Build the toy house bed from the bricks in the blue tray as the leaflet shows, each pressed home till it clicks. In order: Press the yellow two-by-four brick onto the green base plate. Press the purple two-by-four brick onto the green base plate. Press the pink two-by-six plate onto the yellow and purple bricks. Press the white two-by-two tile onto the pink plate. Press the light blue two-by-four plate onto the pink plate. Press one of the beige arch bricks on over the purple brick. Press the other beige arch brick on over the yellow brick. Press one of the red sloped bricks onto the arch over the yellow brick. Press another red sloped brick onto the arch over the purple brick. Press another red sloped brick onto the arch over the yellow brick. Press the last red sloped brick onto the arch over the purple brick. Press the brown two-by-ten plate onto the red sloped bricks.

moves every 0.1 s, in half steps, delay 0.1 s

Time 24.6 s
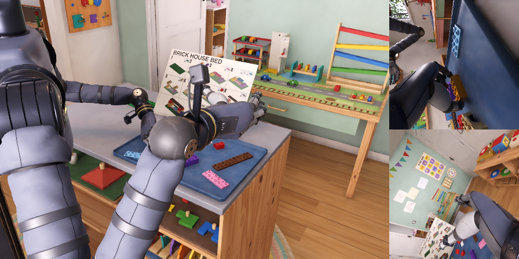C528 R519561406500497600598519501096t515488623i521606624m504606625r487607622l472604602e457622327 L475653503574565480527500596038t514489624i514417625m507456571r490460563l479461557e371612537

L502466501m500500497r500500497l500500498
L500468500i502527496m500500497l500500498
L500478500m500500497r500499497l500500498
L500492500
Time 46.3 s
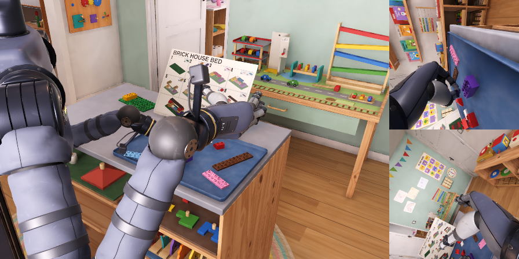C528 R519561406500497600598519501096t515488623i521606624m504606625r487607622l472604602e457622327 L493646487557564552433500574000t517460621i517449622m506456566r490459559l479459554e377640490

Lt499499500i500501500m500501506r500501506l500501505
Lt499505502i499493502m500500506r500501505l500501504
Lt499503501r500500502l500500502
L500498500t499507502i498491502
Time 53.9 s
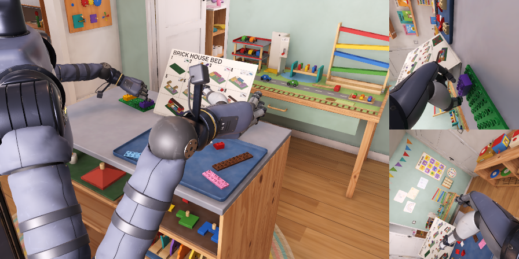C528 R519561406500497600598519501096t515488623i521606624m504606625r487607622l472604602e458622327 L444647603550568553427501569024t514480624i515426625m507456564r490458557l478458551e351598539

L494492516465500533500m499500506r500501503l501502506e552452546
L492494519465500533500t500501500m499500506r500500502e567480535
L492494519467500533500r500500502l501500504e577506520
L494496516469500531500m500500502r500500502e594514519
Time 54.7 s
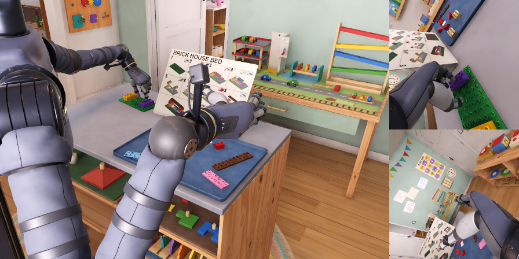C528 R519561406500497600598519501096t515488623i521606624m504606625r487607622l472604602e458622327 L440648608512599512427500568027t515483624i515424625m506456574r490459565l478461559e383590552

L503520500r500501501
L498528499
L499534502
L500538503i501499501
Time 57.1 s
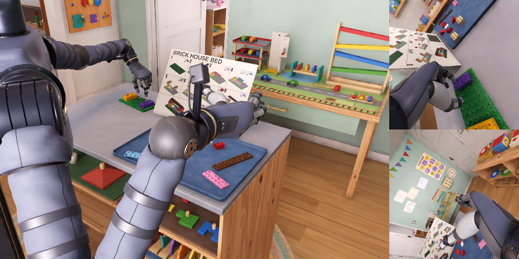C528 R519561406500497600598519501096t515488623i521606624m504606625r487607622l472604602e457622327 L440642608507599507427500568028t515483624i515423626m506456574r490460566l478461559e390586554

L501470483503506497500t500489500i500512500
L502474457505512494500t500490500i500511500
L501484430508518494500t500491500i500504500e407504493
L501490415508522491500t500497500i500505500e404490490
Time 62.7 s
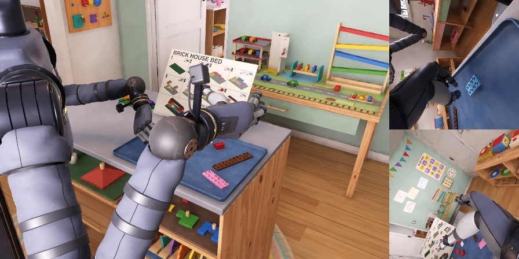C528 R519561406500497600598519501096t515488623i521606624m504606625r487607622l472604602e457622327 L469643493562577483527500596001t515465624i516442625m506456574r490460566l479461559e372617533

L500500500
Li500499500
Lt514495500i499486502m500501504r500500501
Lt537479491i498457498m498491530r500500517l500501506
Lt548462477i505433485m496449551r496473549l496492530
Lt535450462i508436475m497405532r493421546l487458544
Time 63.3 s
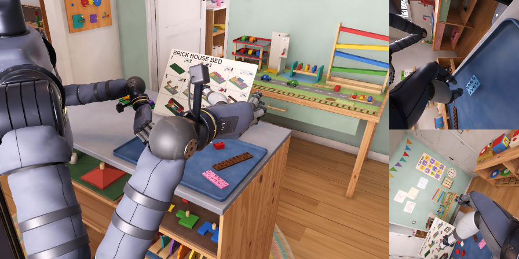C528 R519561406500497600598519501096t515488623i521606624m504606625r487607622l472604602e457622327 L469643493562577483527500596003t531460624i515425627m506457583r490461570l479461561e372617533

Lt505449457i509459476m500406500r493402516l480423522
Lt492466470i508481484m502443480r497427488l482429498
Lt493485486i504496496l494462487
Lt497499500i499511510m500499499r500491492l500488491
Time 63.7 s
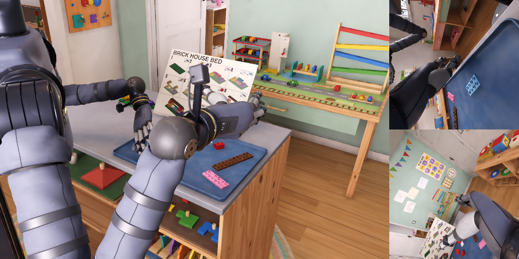C528 R519561406500497600598519501096t515488623i521606624m504606625r487607622l472604602e457622327 L469643493562577483527500596028t562401578i524360601m504356611r483367609l460393598e372617533

Lt498515510i491540526m499537517r500520511l502503502
Lt488529514i491571526m500586505r503570512l507538513
Lt477541508i495576513m502594470r507595479l515573496
Lt468543495i499550501m503562453r507572453l516569468
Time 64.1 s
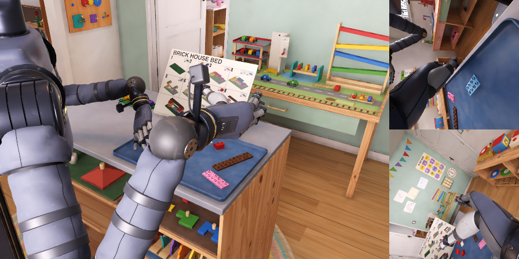C528 R519561406500497600598519501096t515488623i521606624m504606625r487607622l472604602e457622327 L469643493562577483527500596001t554411586i518397625m503394625r483388618l461393597e372617533

Lr504530453l505539458
Lt487516495i500505499l504509472
Lt494504498i501504499m500501494r500500492l503500491
L500496500t498502499i501504499l502500497
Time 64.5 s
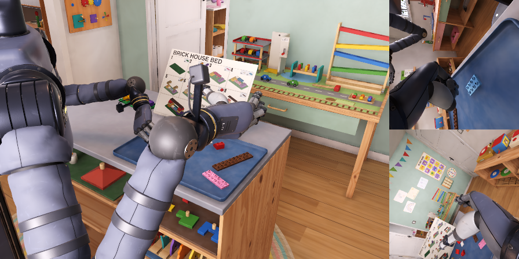C528 R519561406500497600598519501096t515488623i521606624m504606625r487607622l472604602e457622327 L469643493562577483527500596000t524454582i517448626m506456579r490460569l476462563e372617533

L505482504499496502500t498502499
L515468510496490505500
L541474526490474512500
L569488542483458517500
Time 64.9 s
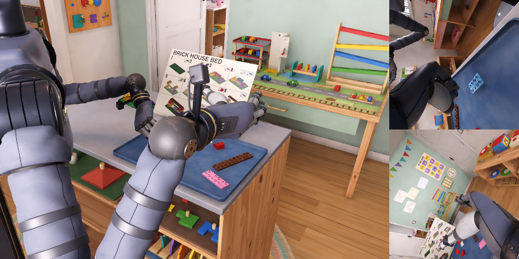C528 R519561406500497600598519501096t515488623i521606624m504606625r487607622l472604602e457622327 L470639494561577484523502597000t522456581i518452625m506457575r490460566l478462560e374616534

L587500555476448519500
L596508562471444520500
L598516567467442517500
L595522564468442513500
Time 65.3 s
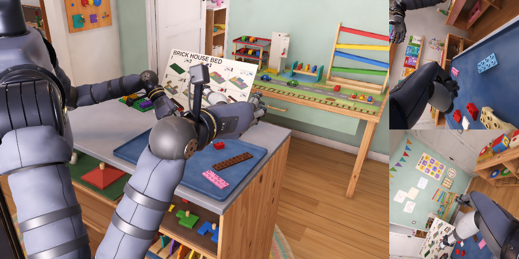C528 R519561406500497600598519501096t515488623i521606624m504606625r487607622l472604602e457622327 L488639505554584491486520597000t521456581i518452625m506457575r490460566l478462560e386619532

L588526560471448507500
L577526554473454504500
L556520539480466502500
L536512525488478498500
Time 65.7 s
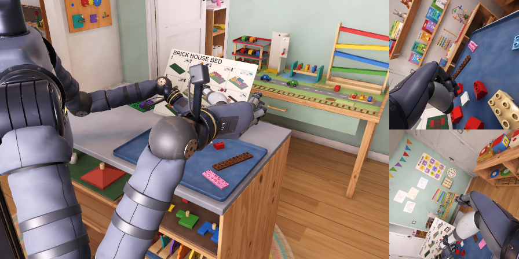C528 R519561406500497600598519501096t515488623i521606624m504606625r487607622l472604602e457622327 L509645519551586491447540575000t521456581i518452625m506457575r490460566l478462560e399623526

L515506513496488499500
L503502503
hold
hold
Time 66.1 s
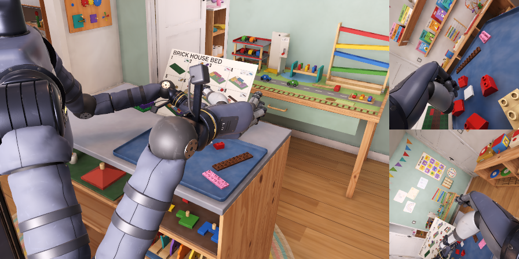C528 R519561406500497600598519501096t515488623i521606624m504606625r487607622l472604602e457622327 L512646522551585491442542569000t521456581i518452625m506457575r490460566l478462560e400623525

L500520500
L500536500
L500536500
L500526500
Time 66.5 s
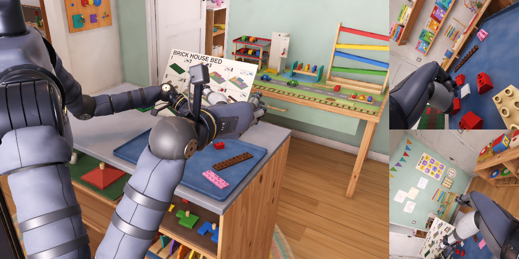C528 R519561406500497600598519501096t515488623i521606624m504606625r487607622l472604602e457622327 L512650522552585492442542569000t521456581i518452625m506457575r490460566l478462560e400624524

L500516500
L498510499
L496506489
L492504478500502500500
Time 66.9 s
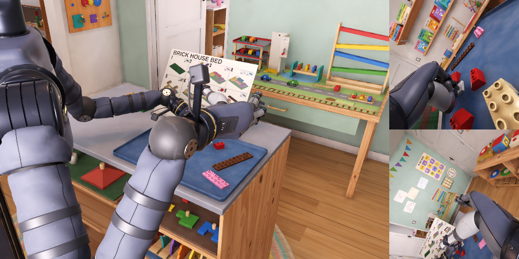C528 R519561406500497600598519501096t515488623i521606624m504606625r487607622l472604602e457622327 L512653522552585492442542569000t521456581i518452625m506457575r490460566l478462560e400625523

L490504471
L492504472500500500500i500501500
L494500482
L498496493
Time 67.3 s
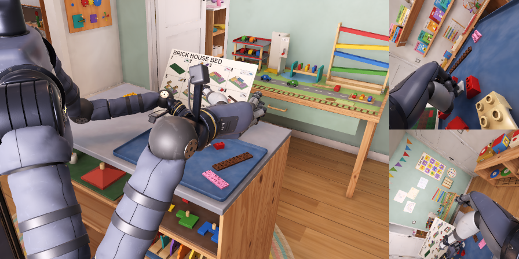C528 R519561406500497600598519501096t515488623i521606624m504606625r487607622l472604602e457622327 L510654517552585491442543570000t521456581i517451625m506457575r490460566l478462560e398627521

L500484500
L500470500
L500460500
L500456500
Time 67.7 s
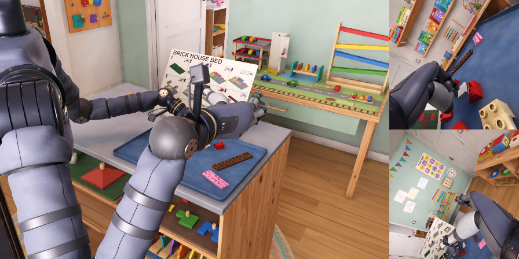C528 R519561406500497600598519501096t515488623i521606624m504606625r487607622l472604602e457622327 L510650516552585491442542570000t521456581i517452625m506457575r490460566l478462560e397626522

L500470500
hold
hold
hold
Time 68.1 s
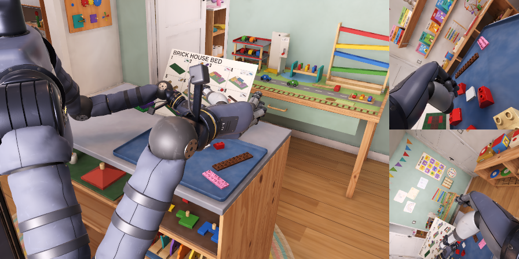C528 R519561406500497600598519501096t515488623i521606624m504606625r487607622l472604602e457622327 L510644516552585491442542570000t521456581i517452625m506457575r490460566l478462560e397625524

Lt500500502i499497501
Lt499502518i498483504
Lt496519538i497462504
Lt495542540i499457501
Lt496552524i500463497l501499500
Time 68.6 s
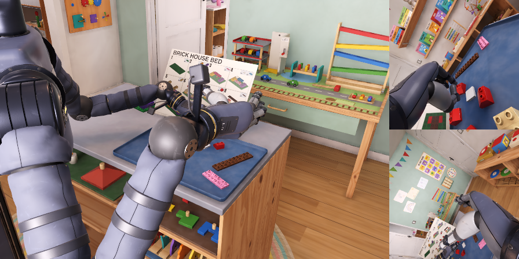C528 R519561406500497600598519501096t515488623i521606624m504606625r487607622l472604602e457622327 L510644516552585491442542570007t519464609i515427629m506457575r490460566l478462560e397625524

Lt498537507i500475495
Lt499518498i500486496
Lt499507498
hold
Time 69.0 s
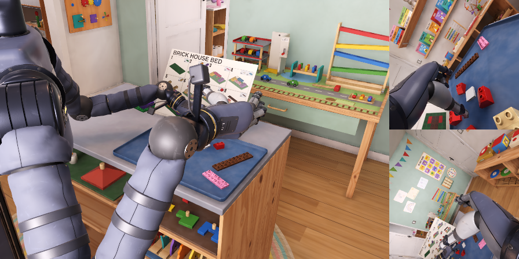C528 R519561406500497600598519501096t515488623i521606624m504606625r487607622l472604602e457622327 L510644516552585491442542570068t515510624i515397624m506457575r490460566l479461560e397625524

L500494500t500492501i500507501
L501478496502496501500t500485501i500512501
L503470481500486506500t500485499i500510500e500502497
L507478454501470514500t500489493e500514482
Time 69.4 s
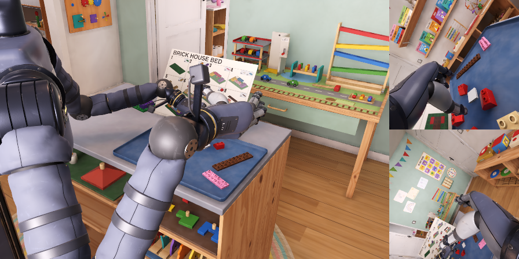C528 R519561406500497600598519501096t515488623i521606624m504606625r487607622l472604602e457622327 L510641515551586493440541568053t515500625i515407627m506457575r490460566l479461560e397624525

L512490432502454520500t501489486i500507489e511526459
L515496423500446518500t501490484i500511483e525538432
L516500422497444519500t500495491i501511484e540544406
L516506422495440522500t500496495i500503493e552536395
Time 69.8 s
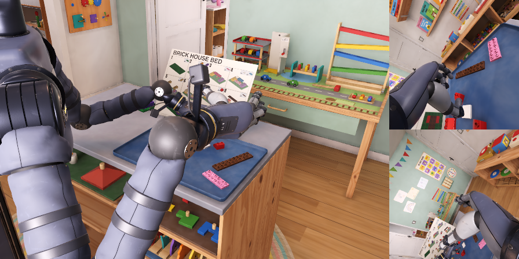C528 R519561406500497600598519501096t515488623i521606624m504606625r487607622l472604602e457622327 L512640501539592508416532543033t516486610i515420613m506457575r490460566l479461560e400630516

L517510420492438522500t499499500i499499501e556518414
L517514420488438521500t500494499i500503500m501500498r500500498l500500499e561502439
L517516423486438520500t499500500i500500499m501500500r500500499l500501500e567492452
L516518425485436518500t500496499i501505498m500500498r500500499l500500499e568484456
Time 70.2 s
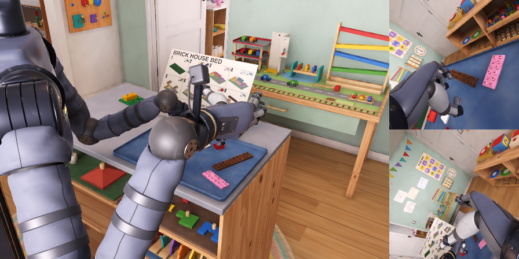C528 R519561406500497600598519501096t515488623i521606624m504606625r487607622l472604602e457622327 L515643484517598514402518498027t516482608i516423610m506457574r490460565l479461559e412634498

L515520426483438514500t501492498i501508497m500500497r500500497l501500497e567478460
L514520431483440511500t501489498i502511497e564476465
L512518439482448509500t500504500i499496500m500500502r500500502l500500501e557474472
L509514455488462505500i499492501r500500502l500500502e541478482
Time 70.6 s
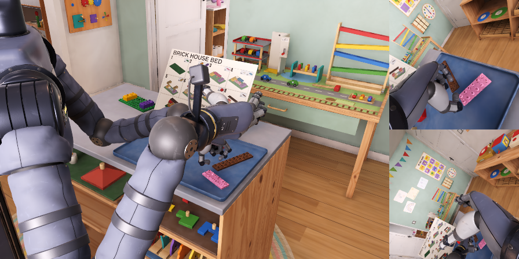C528 R519561406500497600598519501096t515488623i521606624m504606625r487607622l472604602e457622327 L518647468503600505412505453015t516474606i517432606m506457571r490460563l479461557e426630489

L505508473492476504500i499492501r500500502e526484491
L502504488496488502500r500500501l500500501e513494497
hold
hold
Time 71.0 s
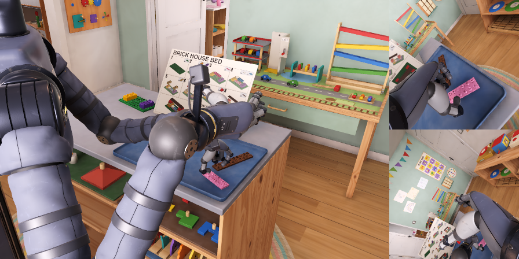C528 R519561406500497600598519501096t515488623i521606624m504606625r487607622l472604602e457622327 L519649463500600500421500439028t516483607i516423608m506457574r490460565l479461559e432627486

L500498500
L500504500
L500524500498502499500e494500516
L499542502e492498525
L497546503e492502516
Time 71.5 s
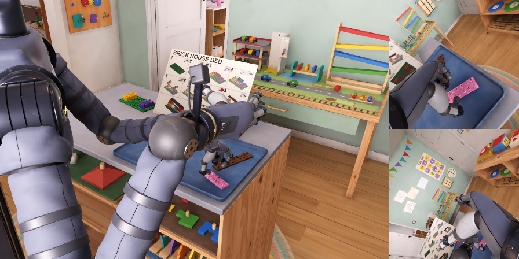C528 R519561406500497600598519501096t515488623i521606624m504606625r487607622l472604602e458622327 L519651463500600500420500440029t516483607i516423608m506457574r490460566l478461560e432627487

L499540502
L498522499
hold
L500500500
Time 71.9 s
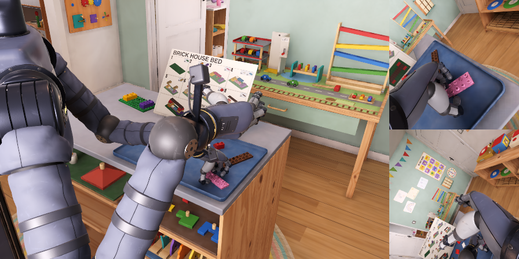C528 R519561406500497600598519501096t515488623i521606624m504606625r487607622l472604602e457622327 L519659463500600500420500440029t516483607i516423608m506457574r490460566l478461560e430628489

hold
Lt501494499i501505500
hold
Li501505500
Li500505500
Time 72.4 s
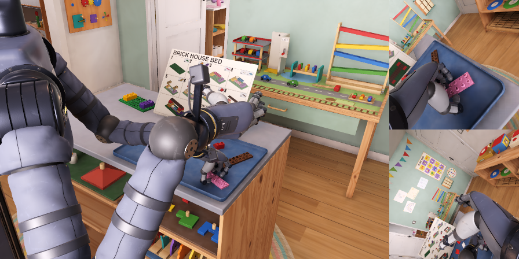C528 R519561406500497600598519501096t515488623i521606624m504606625r487607622l472604602e457622327 L519659463500600500420500440022t517479606i517427608m506457574r490460566l478461560e430628489

Li500505500
Lt500499500i500505500
Lt500504500i501505500
Li501505500
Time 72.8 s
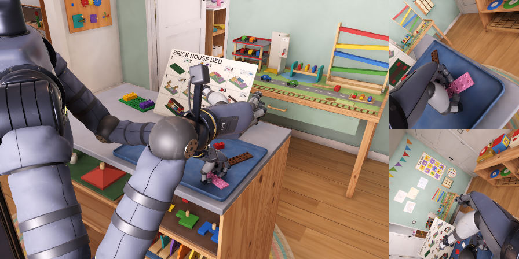C528 R519561406500497600598519501096t515488623i521606624m504606625r487607622l472604602e457622327 L519659463501600500420500440017t517477606i517433608m506457574r490460566l478461560e430628489

Lt500497500i500503499
Lt501489498i501506497m500500497r500500498l501499498
Lt501483496i502510494r500500497
Li502512493m500500497l501500497
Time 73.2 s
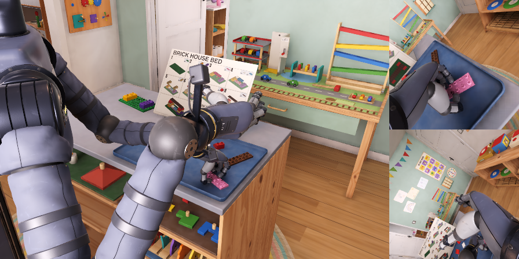C528 R519561406500497600598519501096t515488623i521606624m504606625r487607622l472604602e457622327 L519659463501600500420500440016t517477607i518435608m506457573r490460565l479460559e430628489

L500498500t501485495i503515493m500500497r500500497l500500498
L500492500m500500497r500500497l500500498
L500484500m500500497r500500497l500500498
L500480500m500500497r500500497l501499498
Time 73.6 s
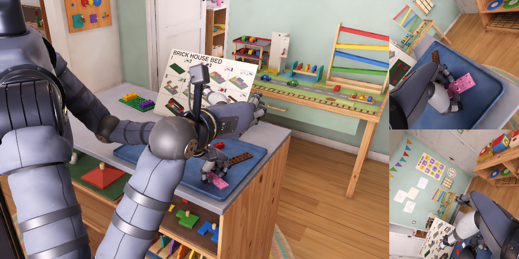C528 R519561406500497600598519501096t515488623i521606624m504606625r487607622l472604602e457622327 L519658463500600500420500440015t517476608i519434608m506457569r490460561l479460556e431627489

L500478500
L500480500t501485493m500500497r500499497l500499498
L500482500
Lm500500497l500500498
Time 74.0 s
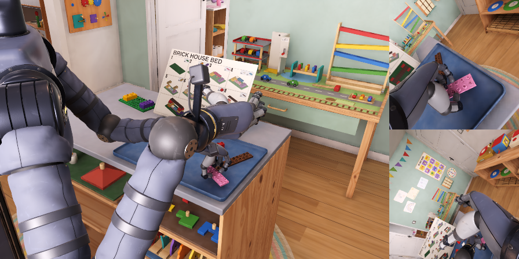C528 R519561406500497600598519501096t515488623i521606624m504606625r487607622l472604602e457622327 L519653463501600500420500440015t517476608i519434608m506456566r491459558l479459553e432627489

hold
Lm500499498r499499499l500499498
hold
L496500505
L485496521m500499500r500498499
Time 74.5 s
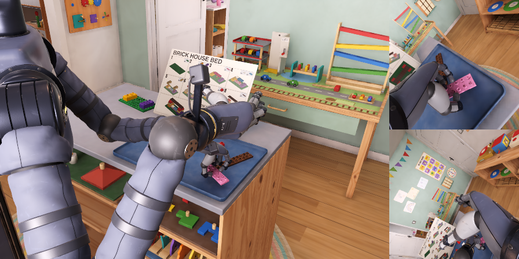C528 R519561406500497600598519501096t515488623i521606624m504606625r487607622l472604602e457622327 L519652463501600500420500440015t517476608i519434608m506456563r490458556l478458551e432626489

L470494542497498500500
L449490570497496500500
L435488589497496500500e437512569
L428486601497496500500e427508577
